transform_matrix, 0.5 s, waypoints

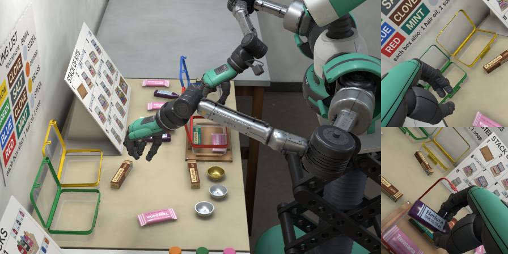R 417 1 147, 12 0 -99, 96 25 12, 24, tips 15 27 124, 24 67 125, 6 66 125, -10 42 56, -22 42 51. L 599 344 206, 9 -4 -100, -94 32 -9, 13, tips 15 -33 124, 24 -60 125, 6 -61 125, -10 -40 66, -21 -39 60. Base. Camera 488 1582 1075, 0 -84 -54, -100 0 1
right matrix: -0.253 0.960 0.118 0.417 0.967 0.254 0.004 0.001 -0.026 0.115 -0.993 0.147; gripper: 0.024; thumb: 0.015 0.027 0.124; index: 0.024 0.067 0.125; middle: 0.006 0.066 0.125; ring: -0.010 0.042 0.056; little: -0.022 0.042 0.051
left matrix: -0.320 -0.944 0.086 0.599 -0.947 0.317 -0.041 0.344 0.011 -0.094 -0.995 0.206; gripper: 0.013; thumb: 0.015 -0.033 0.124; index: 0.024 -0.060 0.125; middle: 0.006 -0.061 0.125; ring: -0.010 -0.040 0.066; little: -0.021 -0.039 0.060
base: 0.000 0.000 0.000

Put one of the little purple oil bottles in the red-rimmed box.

right matrix: 0.012 0.990 0.144 0.428 1.000 -0.009 -0.015 -0.003 -0.014 0.144 -0.990 0.086; gripper: 0.009; thumb: 0.017 0.047 0.118; index: 0.023 0.057 0.122; middle: 0.006 0.056 0.121; ring: -0.011 0.042 0.056; little: -0.021 0.041 0.052
left matrix: -0.320 -0.944 0.085 0.599 -0.947 0.317 -0.041 0.343 0.012 -0.094 -0.996 0.205; middle: 0.006 -0.060 0.125; little: -0.021 -0.039 0.059
